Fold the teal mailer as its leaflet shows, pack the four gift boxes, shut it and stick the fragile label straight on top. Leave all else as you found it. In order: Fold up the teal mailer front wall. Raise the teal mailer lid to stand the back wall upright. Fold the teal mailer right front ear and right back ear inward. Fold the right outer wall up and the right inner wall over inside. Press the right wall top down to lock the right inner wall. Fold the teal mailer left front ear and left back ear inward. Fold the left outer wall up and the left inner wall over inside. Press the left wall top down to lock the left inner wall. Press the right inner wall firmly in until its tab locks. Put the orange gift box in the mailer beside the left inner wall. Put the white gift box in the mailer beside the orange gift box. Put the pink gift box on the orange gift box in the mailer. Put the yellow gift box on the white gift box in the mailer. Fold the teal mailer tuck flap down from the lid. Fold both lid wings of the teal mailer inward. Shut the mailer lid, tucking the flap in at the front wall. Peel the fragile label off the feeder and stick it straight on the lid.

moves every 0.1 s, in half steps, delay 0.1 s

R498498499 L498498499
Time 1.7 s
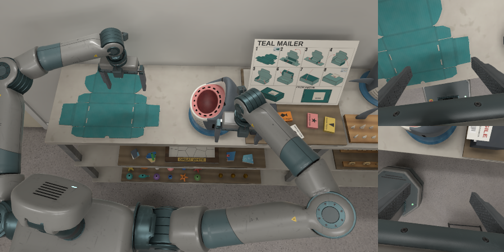C565 R543750353500600500600500493128e582680277 L439757412500600500600500494128e358700385

B497503501
B491512502
B482524504
B474535506
B468543508
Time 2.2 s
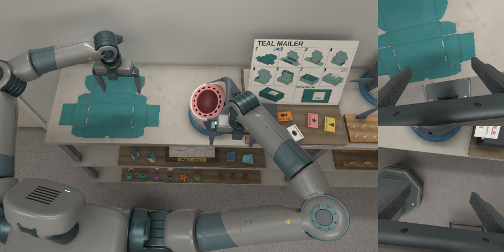C565 R535751349499600499600501494128e576679274 L431758408499600499600501494128e352700382

B465546509
B465545508
B468541507
B474535506
B481525505
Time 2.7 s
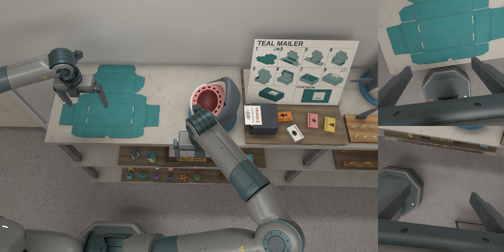C565 R507750335500600500600500497128e551680262 L401757391500600500600500497128e324700363

B490514503
hold
hold
hold
hold
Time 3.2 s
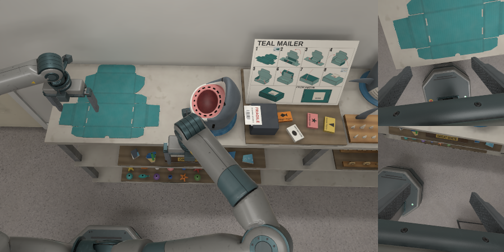C565 R501751333500600500600500498128e543679259 L395758388500600500600500498128e316700357

hold
hold
hold
hold
hold
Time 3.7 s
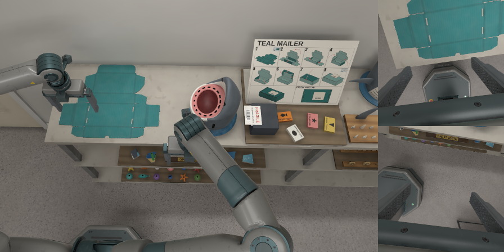C565 R501750332500600500600500498128e543679259 L394757387500600500600500498128e316700357

hold
hold
L537488463483482471500
L576474433465464442500
L596448414449448425500
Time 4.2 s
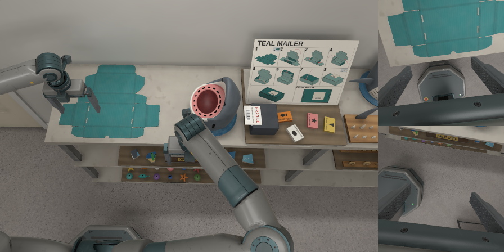C565 R501750333500600500600500498128e543679259 L398757384509599495600491504128e315701357

L594422414439444425500
L584392423431442429500
L570370434426444432500e439572493
L553350450421446435500e436564487
L535338464415448438500
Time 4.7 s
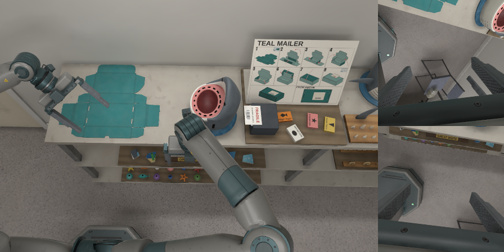C565 R501750333500600500600500498128e544679259 L418737368565569470571458557128e301717357

L515330483408450444500
L500324498405456447500
L483326514401460450500
L469332529398464452500e455542481
L458344544396470455500e457534481
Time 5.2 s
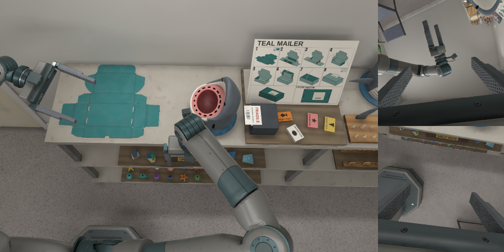C565 R501750333500600500600500498128e543680259 L420700366595513470531494595128e288727353

L449356556395474457500e459526480
L441374570391478458500e463520481
L439388579391482460500e463512481
L437410589389486460500e463504481
L441432595390490462500
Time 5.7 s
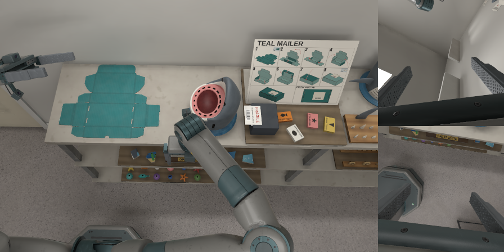C565 R501750333500600500600500498128e544679259 L409671381595469497522561576128e278731349

L446458600390494464500
L452480598390494466500
L459506597389496467500
L467528595389496469500
L478550589389496471500
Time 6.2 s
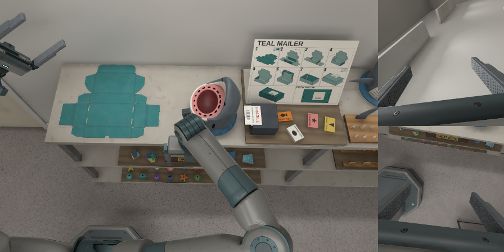C565 R501750333500600500600500498128e543680259 L399664401585458531539591514128e272728345

L489570580390496473500
L500592567391496476500
L507610554389494479500
L516624535390492483500
L521636520391488489500
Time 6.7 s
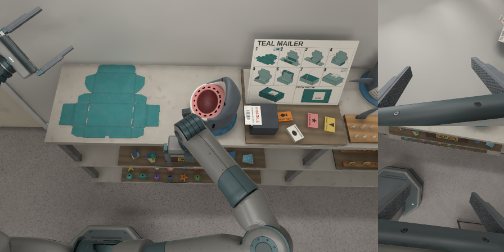C565 R501750333500600500600500498128e543680259 L397684420577487563558555440128e271720345

L526648498394486492500e532458514
L526654480395482498500e536464517
L522658458396480504500e543470519
L518658441400476509500e547472520
L507654421403472515500
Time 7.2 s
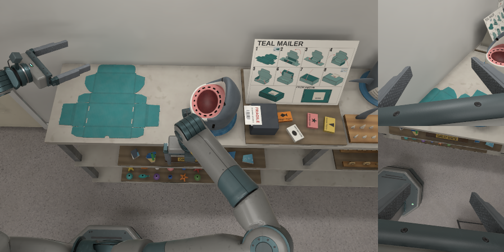C565 R501750333500600500600500498128e544679259 L403718418568537563569495428128e278713348

L498646406407470522500
L485636391410466530500
L472624381416464537500e563466519
L458606372421460544500e567460516
L445588367427460550500e567460514
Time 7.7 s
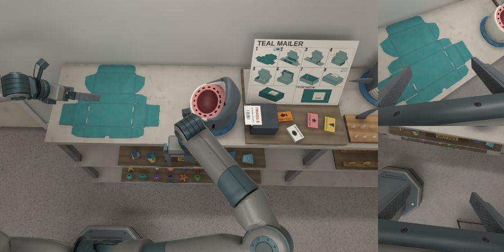C565 R501750333500600500600500498128e543680259 L401749396543584534588470463128e289708352

L430566364435458557500e572460513
L423544371443460559500e568462510
L442522410465474544500
L470506455482488522500
L489500486
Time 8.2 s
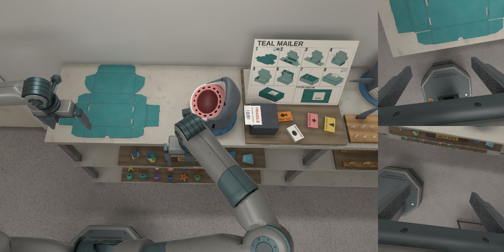C565 R501750333500600500600500498128e543679259 L388762370502600502600498498128e303699354

hold
hold
hold
L500498498500500500500
L500498498
L499498496
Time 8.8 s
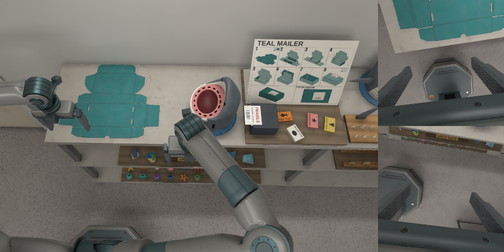C565 R501750333500600500600500498128e543679259 L388762370500600500600500498128e303698354

hold
hold
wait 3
R493500497501504504500
R487500497499508506500
R478502494501512512500
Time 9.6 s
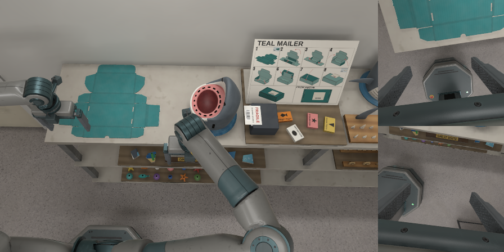C565 R501750333499600500600501497128e544680259 L388762369500600500600500498128e304698355

R472502494499516516500e503508495
R466502493500520520500e505510493
R459500492497526523500e507512492
R450498494498530529500e509520492
R444496496495534534500e510524490
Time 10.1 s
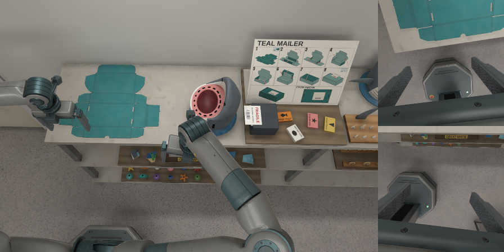C565 R495751332486599500598513484128e545682257 L388761369500600500600500498128e304698355

R438492497494538538500e512528487
R432486498490542541500e512532491
R427478501487546546500e514536489
R423470504482550551500e514538489
R420462507477552556500e514544491
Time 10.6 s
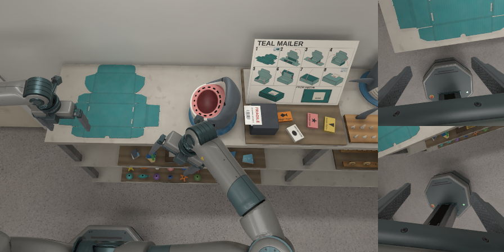C565 R481749332459591503581538455128e548689254 L388762369500600500600500498128e304698355

R421452513474554559500e514548491
R424442516468554562500e515552493
R427430522461554566500
R433420529454554571500
R440412535447554575500e515564501
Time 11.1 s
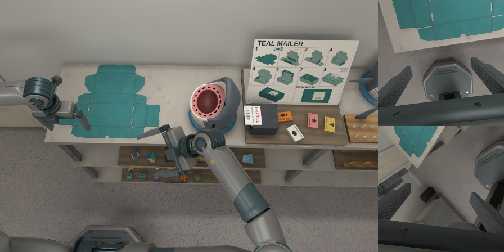C565 R464739335425565511532550420128e551698251 L388762369500600500600500498128e304698355

R452406541439552579500e513568503
R463402547433546580500e512572510
R474400553426542583500e508570519
R486402560420536585500e509570521
R498406566413532588500e506568527
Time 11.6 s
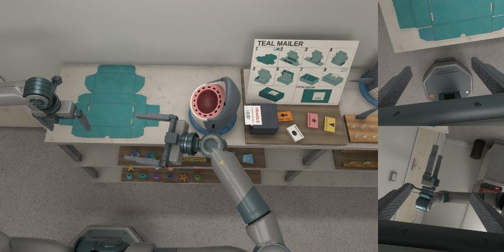C565 R454718345405521524477507403128e553712252 L388762369500600500600500498128e304699354

R510414574409524589500
R517426578403518592500
R520442586399512593500e499566541
R521460590395504592500e496560548
R518478592393498593500e493556553
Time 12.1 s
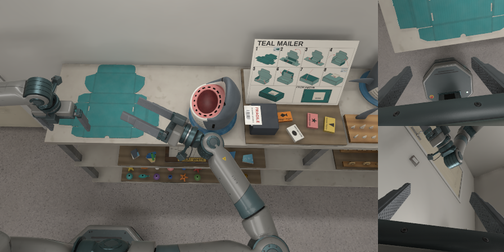C565 R456701362412479543485426434128e554726258 L388762369500600500600500498128e304698355

R510496594391492591500e491552555
R500516594388488590500e487550562
R490534594386484588500e484544567
R475554591383484584500e481538572
R458574589378484579500
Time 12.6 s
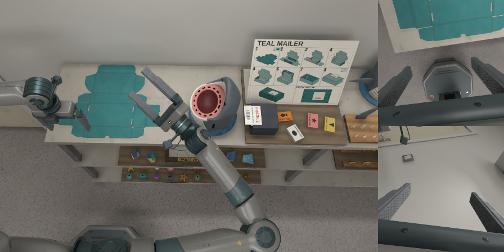C565 R459701384429468562550414513128e551737271 L388762369500600500600500498128e304698355

R440594581376484572500
R427608571378488561500e470514588
R422616554383494546500e469506586
R424616537392498529500e467496585
R430612519405500514500e466484581
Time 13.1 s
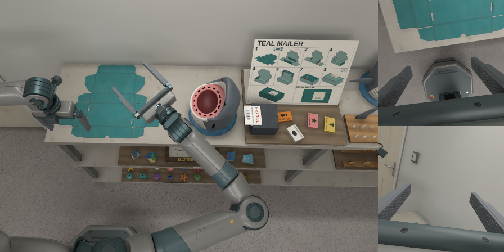C565 R446722402432497574574493567128e546741289 L388762369500600500600500498128e304698355

R442604506415502502500e465478577
R454596494423504492500e465472573
R464588485430506487500e464468569
R472580475435508481500e465464565
R483572467440508478500e466464559
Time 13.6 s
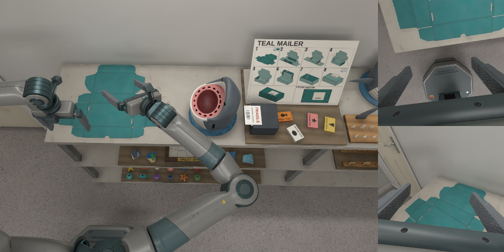C565 R434745404434541563575538554128e539737305 L388762369500600500600500498128e304698354

R492562461444508475500e467460554
R499552457447510473500e466458552
R506542454451510472500e464458551
R512532450455510471500e467458546
R518524449459510470500e466454540
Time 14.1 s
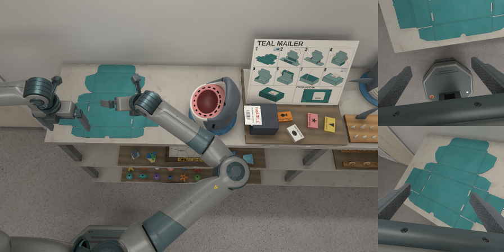C565 R432760396449575542586542530128e532728316 L388762369500600500600500498128e304698354

R522518448463510469500e467458538
R524510452467510468500e470460533
R527502453469510470500e468456531
R529498455471510471500
R530492459476510473500
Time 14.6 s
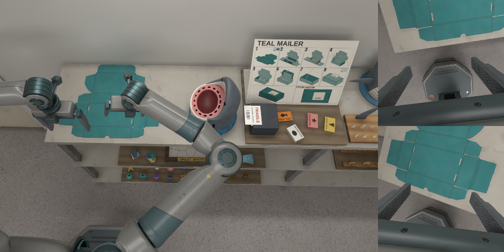C565 R438764386470593521595528512128e525718323 L388762369500600500600500498128e304698355

R529488463480510474500
R527486465483508477500
R522486471485506479500
R521486473486506483500
R518486478488506484500e482476512
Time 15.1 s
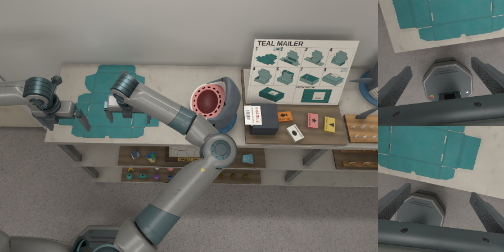C565 R444762378489599507599510502128e521711327 L388762369500600500600500498128e304698355

R514486481491504488500e484476510
R511488485494504489500
R508492490496502493500
hold
R501498496
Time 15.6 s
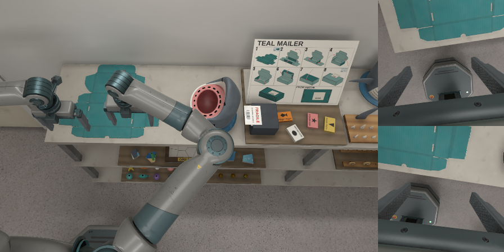C565 R448760374499600500600501498128e519706328 L388762369500600500600500498128e304698355

hold
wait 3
R495496497
R495496495
hold
hold
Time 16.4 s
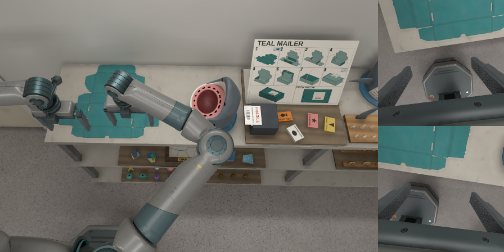C565 R448759374500600500600500498128e519706328 L388762369500600500600500498128e304698355

hold
R494518546500500500482 L527532492506500501460
R490538594 L554566486512500499460
R487556628 L576592482516500501460
R484560636 L579596485516500499460
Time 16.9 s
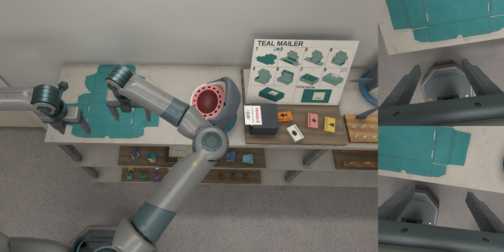C565 R447763383499600500600501498110e515708332 L394769368500600505600500498088e307700356

R475564632e415530563 L578598481516500499464
R461566625e402530566 L570600483518500498500
R442572613e390532567 L552608487518500498500
R426578602503500497500 L531608493516500499500
R413582592 L514578497512502497500e524544505
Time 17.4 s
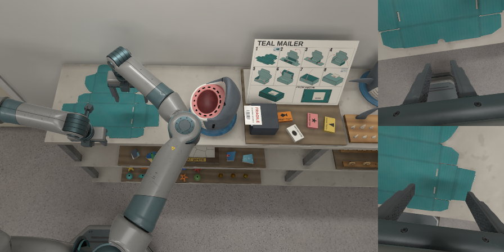C565 R439779411499600498600500498110e496715346 L409792365500598517600500498040e324711360

R405584584
R401582581
R407578573 L497498497500500500500
R435554549
R466526524
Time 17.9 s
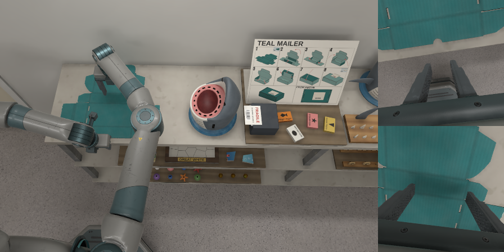C565 R419797430500600498600500498110e466725357 L410800365501598521600500498040e327716360

R491504506
hold
hold
hold
hold
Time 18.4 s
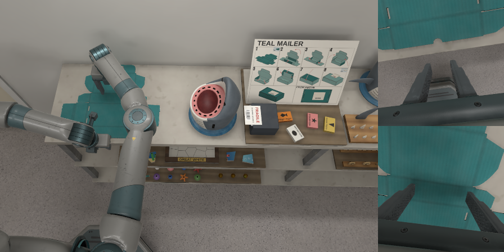C565 R417799432501600500600499498110e459727358 L410799365501598521600500498040e327716360

hold
L498500498
hold
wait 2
R498522498 L498504492512500499500
R496544499 L499510486522500499500
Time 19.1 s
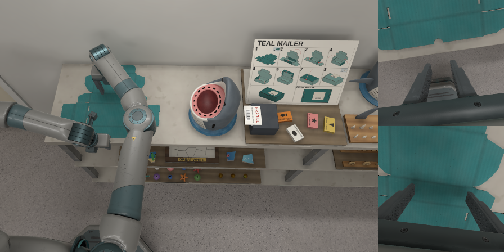C565 R417799432501600500600499498110e459727358 L410800365501598521600500498040e327716360

R496552499 L498516480529500500500
R498540498 L498516480531500500500
R500522498 L497518478531500500500
R499518494 L499518478533500499500
R499518476 L498518480531500500500e548514496
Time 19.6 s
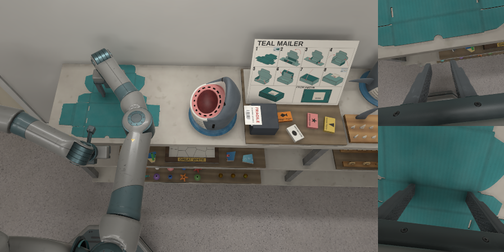C565 R417806432500600500600500498110e457732358 L409803361501592540600500498040e332717360

R498518453e548506494 L498518482531500500500e552514495
R497518431 L497518488531500500500e548516496
R500518422 L498520492531500500500
R500518422 L500524500524500499500
R501518428 L499528506518500500500
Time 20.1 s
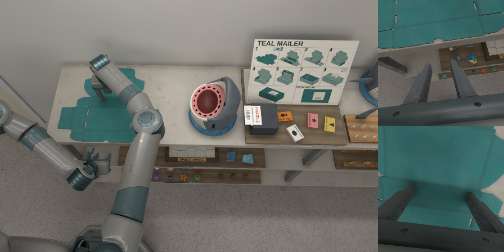C565 R416806424500600501600500498110e468730356 L409807358501579561600500498040e343720359

R500518445 L498518509
L498508502
hold
hold
hold
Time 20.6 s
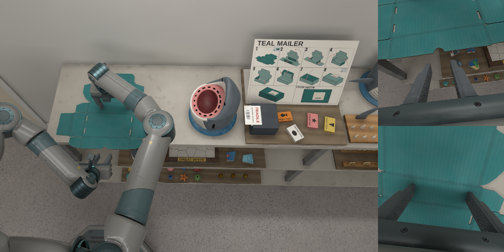C565 R416806416500600501600500498110e475730354 L409811359501574567600500498040e347725359

R500516492 L498500509
R499514494 L498500519
L496500529
L498498531e478490505
L499492523e484484503
